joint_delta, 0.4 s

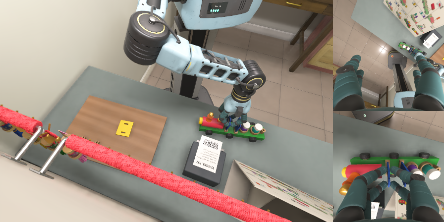R joints 94 24 -111 104 81 -68 14, 442 -45 859, 13 2 -99, 37 93 6, 5, tips 19 -10 130, 19 11 131, -19 11 130, -19 -10 130. L joints 140 12 -138 41 -35 108 -73, 540 207 1261, 0 0 -100, 0 -100 0, 112, tips 19 66 131, 19 -66 131, -19 -66 131, -19 66 131. Torso joints 685. Base. Camera 694 -369 1463, -49 14 -86, 23 97 3

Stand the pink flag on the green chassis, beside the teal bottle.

R570567520577537465472511t500494500i500505500m500504500r500494500 L501500500502500500501500 B500500500
